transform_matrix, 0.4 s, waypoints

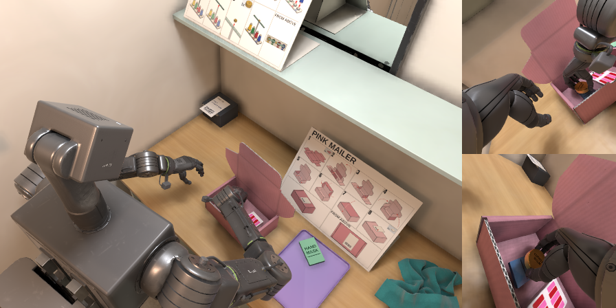R 513 -4 891, 0 0 -100, 96 27 0, 37, tips 13 14 105, 18 63 106, 4 64 105, -11 57 102, -23 59 92. L 469 128 998, 21 -22 -95, -91 32 -27, 36, tips 12 -15 105, 18 -63 105, 3 -64 105, -10 -64 102, -23 -66 91. Base. Camera -95 -419 2052, 53 37 -77, 57 -82 0
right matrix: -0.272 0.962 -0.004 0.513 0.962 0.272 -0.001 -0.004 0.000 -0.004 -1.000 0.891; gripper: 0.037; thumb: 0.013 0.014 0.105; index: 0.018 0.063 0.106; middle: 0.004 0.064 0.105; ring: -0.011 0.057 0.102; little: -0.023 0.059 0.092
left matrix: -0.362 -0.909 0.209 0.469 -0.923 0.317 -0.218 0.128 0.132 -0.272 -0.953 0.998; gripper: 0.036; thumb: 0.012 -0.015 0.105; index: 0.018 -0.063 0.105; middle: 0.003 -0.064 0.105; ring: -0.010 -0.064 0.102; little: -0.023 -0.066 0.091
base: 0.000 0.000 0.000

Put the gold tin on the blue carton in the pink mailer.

right matrix: -0.272 0.962 -0.001 0.511 0.962 0.272 0.001 -0.003 0.002 -0.001 -1.000 0.875; gripper: 0.022; thumb: 0.014 0.026 0.103; index: 0.018 0.056 0.104; middle: 0.004 0.059 0.104; ring: -0.011 0.057 0.103
left matrix: -0.362 -0.908 0.209 0.469 -0.923 0.318 -0.218 0.128 0.131 -0.272 -0.953 0.998; gripper: 0.035
